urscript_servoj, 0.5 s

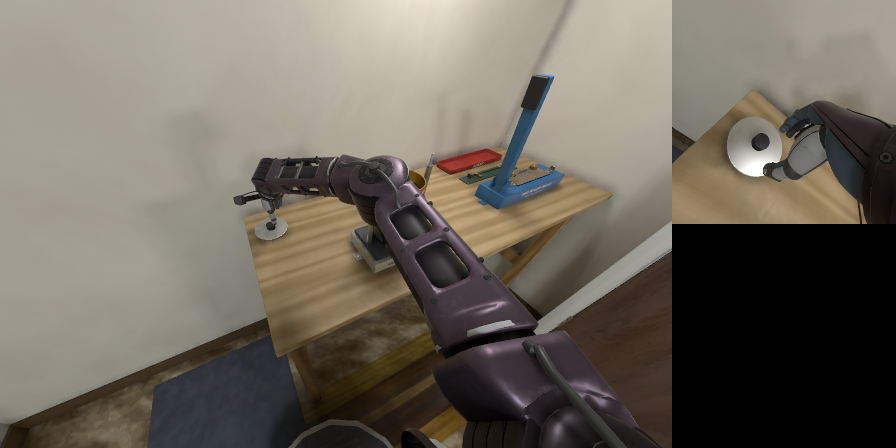R joints 97 11 -113 57 78 -50 52, 680 -39 74, -1 0 -100, 100 7 -1, 48, tips 13 9 105, 17 69 105, 4 70 105, -11 71 102, -23 73 92. Torso joints 573. Base. Head -20 42. Camera 131 -49 502, 70 -24 -67, -34 -94 -1
servoj([1.6869, 0.1896, -1.9713, 0.9917, 1.3679, -0.8772, 0.9123])
rq_move(103)
set_thumb([0.013, 0.009, 0.105])
set_index([0.017, 0.069, 0.105])
set_middle([0.004, 0.070, 0.105])
set_ring([-0.011, 0.071, 0.102])
set_little([-0.023, 0.073, 0.092])
set_torso([0.573])
set_base([0.000, 0.000, 0.0000])
set_head([-0.3499, 0.7331])

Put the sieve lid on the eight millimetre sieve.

servoj([1.5874, 0.0857, -1.9471, 0.7783, 1.3806, -0.8300, 0.8093])
rq_move(97)
set_thumb([0.013, 0.008, 0.105])
set_index([0.017, 0.071, 0.105])
set_middle([0.004, 0.071, 0.105])
